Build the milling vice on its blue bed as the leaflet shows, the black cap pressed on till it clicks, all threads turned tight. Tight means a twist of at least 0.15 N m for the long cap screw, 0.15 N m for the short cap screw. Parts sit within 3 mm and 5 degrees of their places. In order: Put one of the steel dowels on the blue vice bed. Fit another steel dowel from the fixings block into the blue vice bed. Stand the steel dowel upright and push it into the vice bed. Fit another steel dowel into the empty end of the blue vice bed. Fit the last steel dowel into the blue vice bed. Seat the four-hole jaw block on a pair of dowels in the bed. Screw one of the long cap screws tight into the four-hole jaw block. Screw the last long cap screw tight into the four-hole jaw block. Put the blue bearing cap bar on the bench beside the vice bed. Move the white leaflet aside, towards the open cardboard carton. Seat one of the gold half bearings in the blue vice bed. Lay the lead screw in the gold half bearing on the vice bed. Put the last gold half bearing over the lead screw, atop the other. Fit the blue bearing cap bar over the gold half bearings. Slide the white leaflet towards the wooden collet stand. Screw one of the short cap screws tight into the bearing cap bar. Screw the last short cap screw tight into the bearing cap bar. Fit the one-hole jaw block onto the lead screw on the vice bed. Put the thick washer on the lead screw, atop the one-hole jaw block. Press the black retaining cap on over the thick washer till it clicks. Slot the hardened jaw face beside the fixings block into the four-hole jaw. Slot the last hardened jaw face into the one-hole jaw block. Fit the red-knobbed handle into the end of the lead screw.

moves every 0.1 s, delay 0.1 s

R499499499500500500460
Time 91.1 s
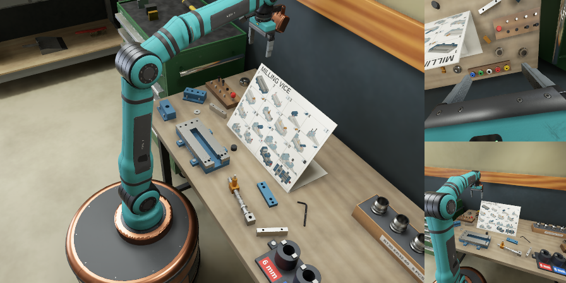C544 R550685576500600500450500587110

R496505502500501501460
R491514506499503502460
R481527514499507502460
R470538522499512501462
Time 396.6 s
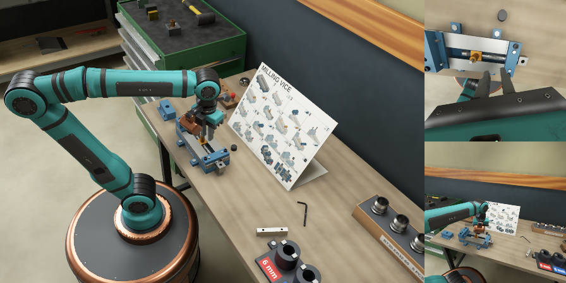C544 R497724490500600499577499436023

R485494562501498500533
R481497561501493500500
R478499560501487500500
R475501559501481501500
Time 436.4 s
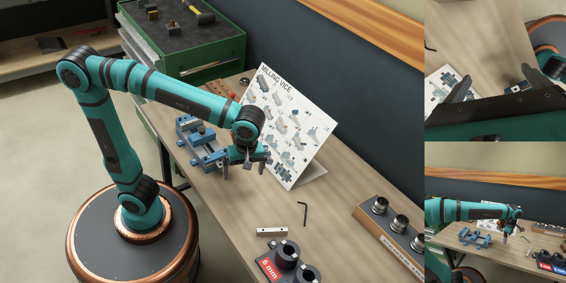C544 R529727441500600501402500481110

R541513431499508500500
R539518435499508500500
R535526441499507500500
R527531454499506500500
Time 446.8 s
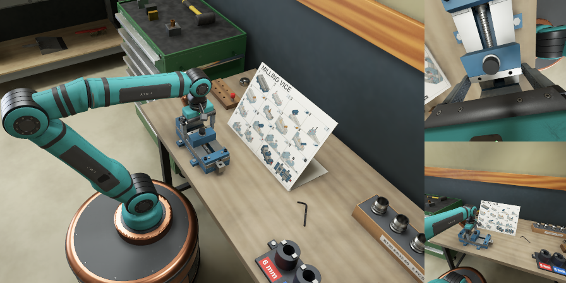C544 R489738508501600498413500450110

R511461520500503500500
R522467539500505500500
R531475555500507500500
R538485568501508501500
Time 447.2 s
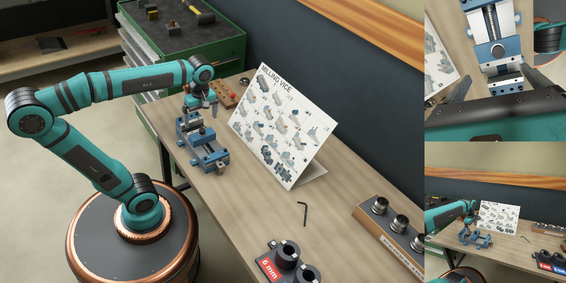C544 R492726514501600498412500453110

R541491573501509501460
R541496575501510500460
R541499575501510500460
R541503574501509500460
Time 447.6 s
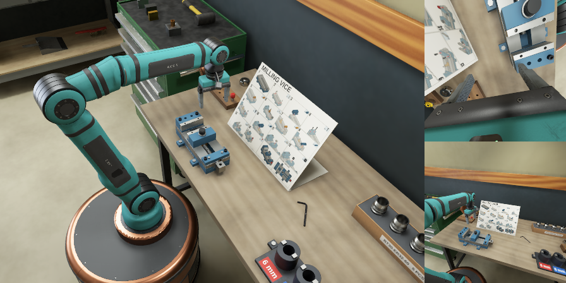C544 R506722537500600498408499462087

R540506573502509500469
R538513569502508499500
R533520561501507499500
R524525543501505500500
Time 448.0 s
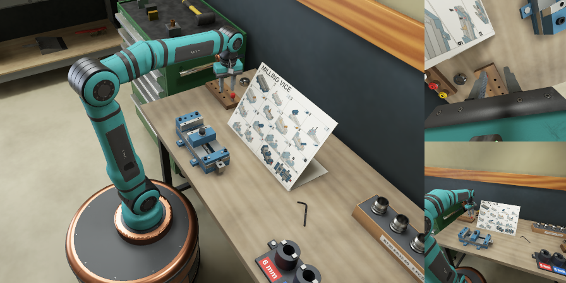C544 R519724561500600499404500472038

R514526525501504500500
R505519510
R501510503
hold
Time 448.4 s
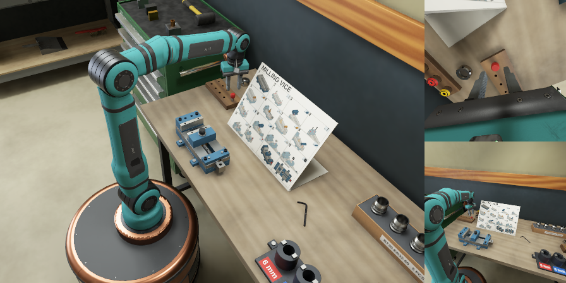C544 R526732572500600499403500477038

hold
hold
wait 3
R499498498
hold
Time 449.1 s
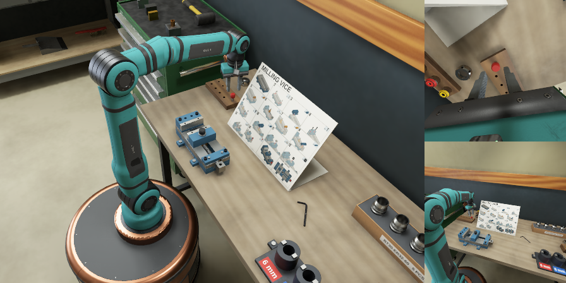C544 R526733573500600500403500477038

hold
hold
hold
R499506499
R499512499
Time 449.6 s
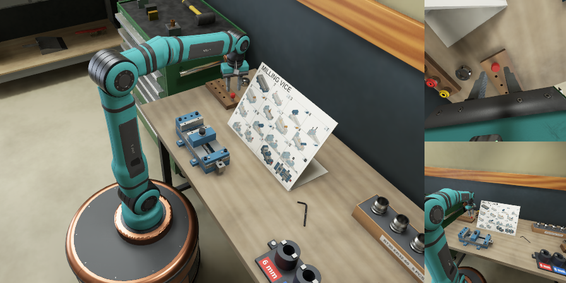C544 R526733572500600500403500477038

R499516499
R499516500
R499516499
R499515499
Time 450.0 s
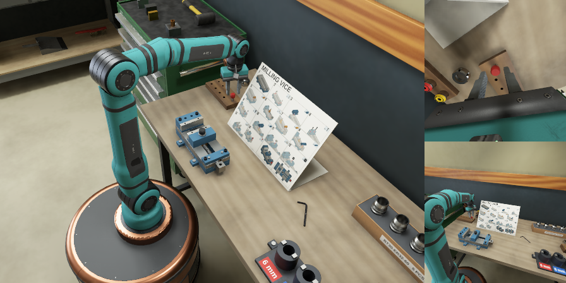C544 R526738572500600500403500477038

R500511499
R500507500
hold
hold
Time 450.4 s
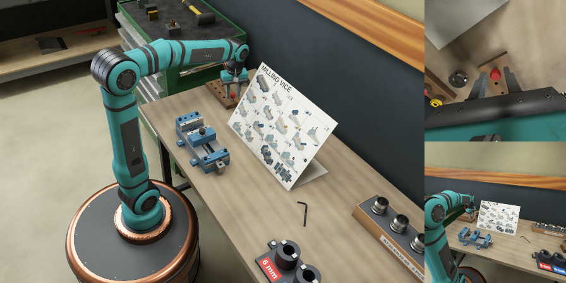C544 R526742572500600500403500477038

R499499499
R499499499500500500462
hold
hold
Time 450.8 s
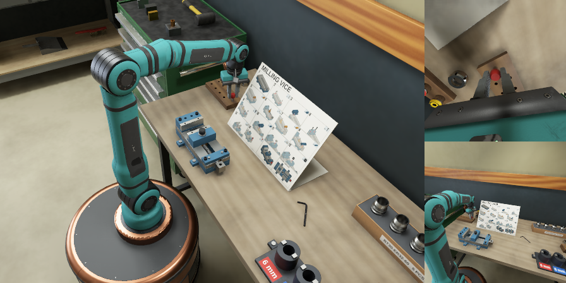C544 R526742572500600500403500477021

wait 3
R500489499
R499478498
R497463494
R494455486
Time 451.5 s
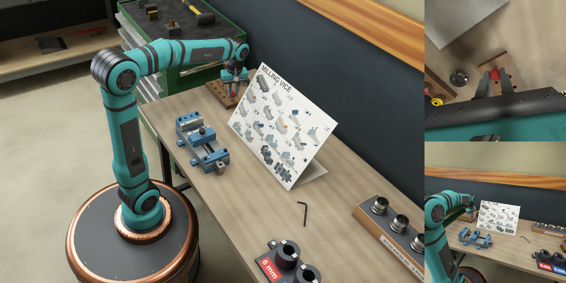C544 R526740572500600500403500477021

R490456468
R486462451
R483471436
R483479428
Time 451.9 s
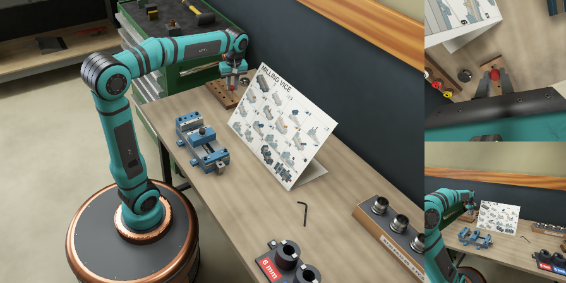C544 R523726564500600500403500477021

R483487424
R485491423
R486494422
R487495421
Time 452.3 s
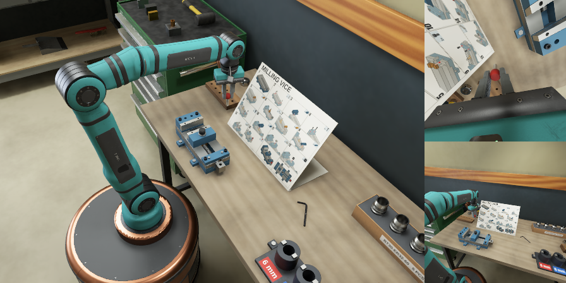C544 R517721540500600501403500477021

R488497421
R488498421499499500500
R490500421
R491501421
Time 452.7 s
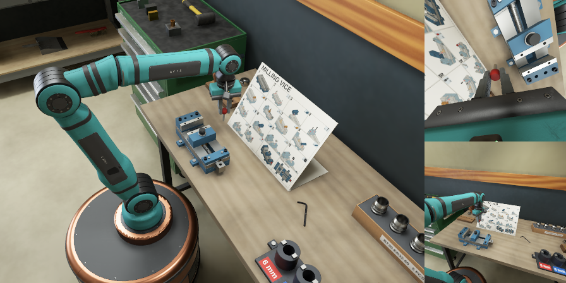C544 R513720514500600501403500477021

R493503421
R494506423498499500500
R496511429
R497516436
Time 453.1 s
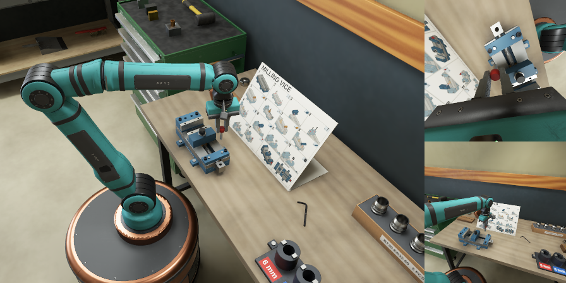C544 R511720489500600501403500476021

R498521453
R500523471
R500518487
R500510495
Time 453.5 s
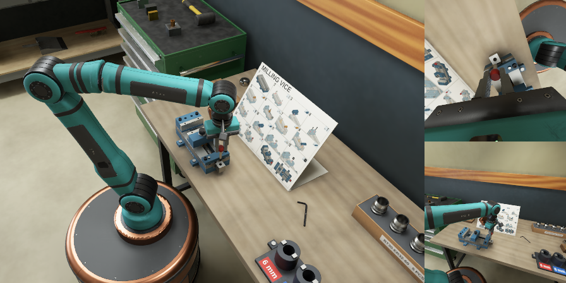C544 R510727472500600500403500475021

hold
hold
hold
R500503499
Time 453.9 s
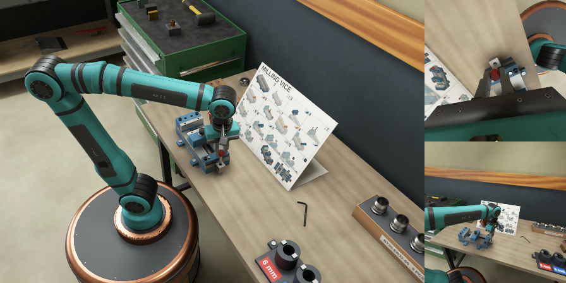C544 R510729470500600499403500475021

R500506499500500499500
R499509500
R499508500
R499505500
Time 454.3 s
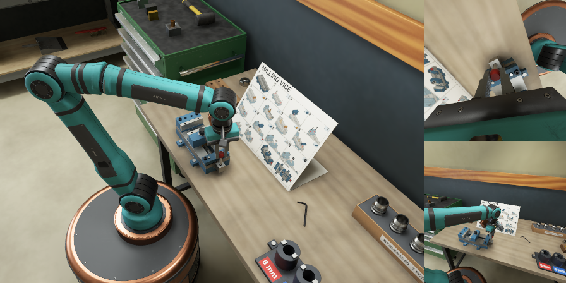C544 R510732470500600499403500475021

hold
hold
hold
R499505499
R499510499
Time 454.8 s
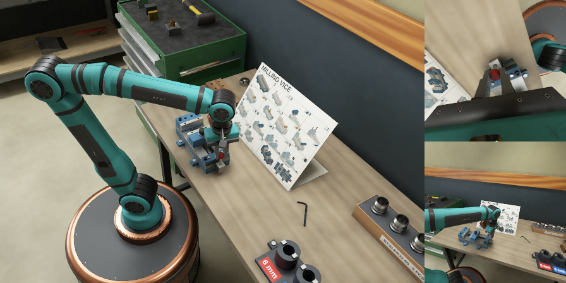C544 R510733470501600500403500475021

R499515499
R500516499
R500516499
R500516499
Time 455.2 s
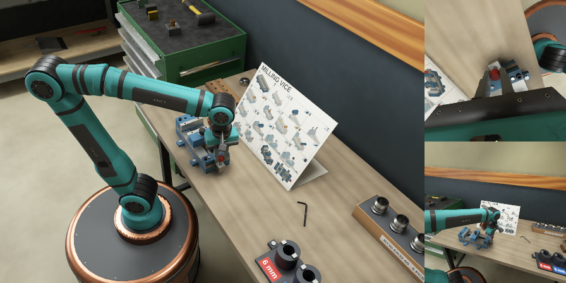C544 R510737470501600500403500475021

R499513499
R499509500
R499504500
hold
